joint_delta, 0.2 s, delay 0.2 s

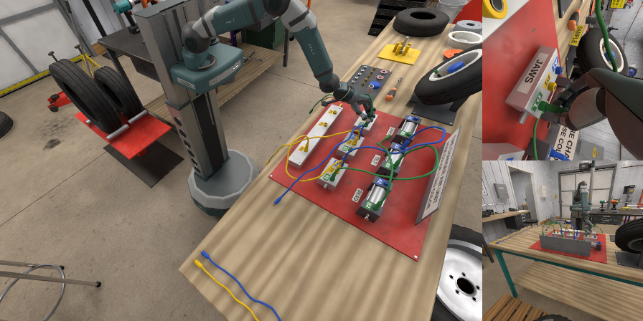R joints -24 62 86 -29 -65, 734 271 925, 74 -27 -62, 34 94 0, 0, tips 11 39 124, 23 58 125, 7 50 124. Torso joints 738. Base. Camera 806 -578 1570, -45 44 -78, 77 63 -8

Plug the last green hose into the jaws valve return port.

R498496507499500511t501493500i500508500m501510501 B500500500
